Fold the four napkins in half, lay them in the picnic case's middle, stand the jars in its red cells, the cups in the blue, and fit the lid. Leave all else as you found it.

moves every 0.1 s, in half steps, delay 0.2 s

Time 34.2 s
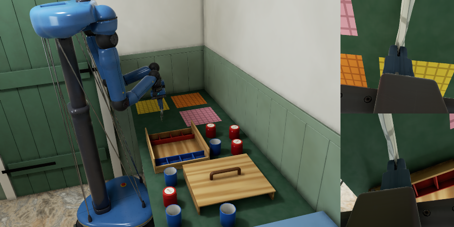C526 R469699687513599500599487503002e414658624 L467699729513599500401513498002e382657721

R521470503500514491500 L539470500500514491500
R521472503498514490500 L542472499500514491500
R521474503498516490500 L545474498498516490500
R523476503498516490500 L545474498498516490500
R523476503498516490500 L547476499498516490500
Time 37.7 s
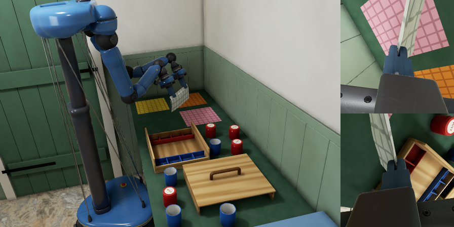C526 R490683687536591479578458454002e424655639 L512683724537591479422542545002e413647725

B500500454
B500500446
B500500439
B500500433
B500500428
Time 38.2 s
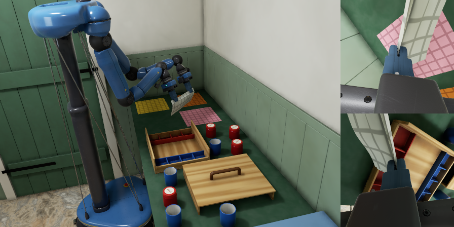C526 R493683665532591473569458440002e419655629 L521683697532591472431542559002e424647717

B500500424
B500500422
B500500422
B500500423
B500500426
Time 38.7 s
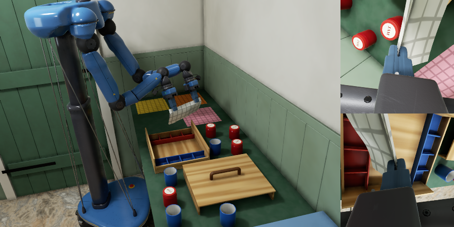C526 R489683630522591465549458423002e408655617 L525683653523591464451542576002e437647699

B500499430
B500499435
B500500441
B500501450
B500500459
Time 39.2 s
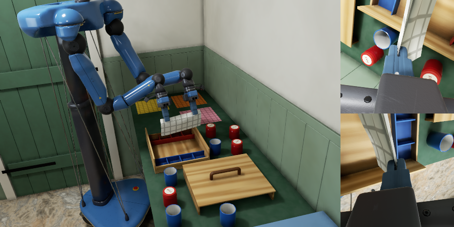C526 R476683600513591460527458413002e395655609 L517683613513591460472542586002e445647680

B500500468
B500500478
B500500490
hold
hold
